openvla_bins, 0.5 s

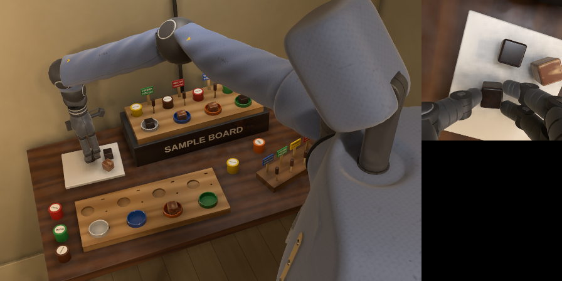R -420 40 1860, 4 75 66, 49 56 -66, 25, tips 0 -24 178, 15 23 179, -15 23 179. Base. Camera 1298, -4 -75 -66

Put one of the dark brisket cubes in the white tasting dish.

133 130 101 128 134 133 17 128 128 128 128 128 128 128 128 128 128 128 128
